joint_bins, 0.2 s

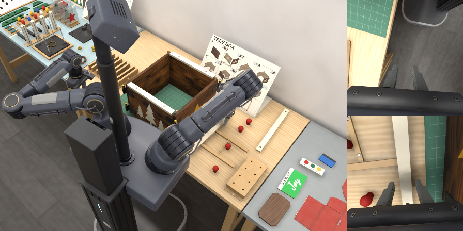R joints 15 54 15 97 -54 41 -132, 485 -207 40, -1 0 -100, 15 99 0, 46. L joints 130 78 118 136 -81 103 -78, 153 426 163, 0 0 -100, -100 -8 0, 30. Torso joints 586. Base. Camera -523 -569 1313, 54 35 -77, 56 -83 1

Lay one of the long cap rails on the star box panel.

128 133 125 126 125 124 130 106 128 128 128 128 128 128 128 69 128 128 128 128
